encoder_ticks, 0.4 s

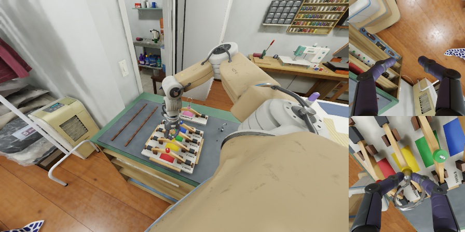R joints 102 51 -125 112 -64 -2 -112, 341 -353 119, 0 0 -100, -17 -99 0, 10, tips 0 -13 147, 0 14 148. L joints 111 34 -109 109 -77 14 51, 375 249 228, -1 0 -100, 39 92 0, 41, tips 0 29 146, 0 -29 146. Torso joints 634. Base. Head -48 43. Camera 72 -62 649, 49 -55 -68, -75 -67 0
3213,2626,630,3317,1323,2026,772,10,0,-13,147,0,14,148,3308,2430,804,3286,1166,2204,2623,41,0,29,146,0,-29,146,634,0,0,2048,1499,2536

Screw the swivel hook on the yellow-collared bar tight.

3189,2635,662,3313,1305,2018,1026,0,0,21,125,0,-32,113,3308,2430,804,3287,1166,2204,2624,41,0,29,146,0,-29,146,634,0,0,2048,1500,2536
